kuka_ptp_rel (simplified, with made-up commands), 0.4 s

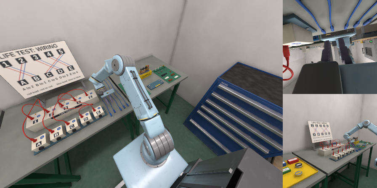R joints 11 54 31 87 -46 108 -10, 504 79 914, -71 1 -71, -1 -100 0, 21. Torso joints 512. Base. Camera 3 137 1498, 54 -40 -74, -60 -80 0

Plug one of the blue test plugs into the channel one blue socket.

PTP_REL {A1 1.28, A2 -0.71, A3 0.00, A4 8.78, A5 4.83, A6 -11.13, A7 6.75}
